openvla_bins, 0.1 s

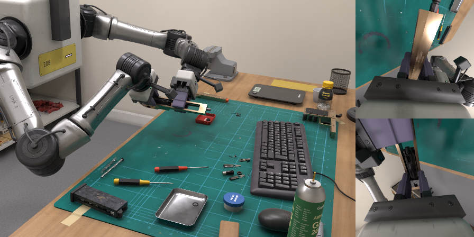R -84 -64 1273, 21 41 89, -28 89 -35, 20. L 7 -37 1264, -28 90 -35, -22 -41 -88, 22. Base. Camera 554, 5 -92 -38

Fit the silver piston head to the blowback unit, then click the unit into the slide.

128 129 127 128 128 128 24 128 128 128 128 128 128 25 128 128 128
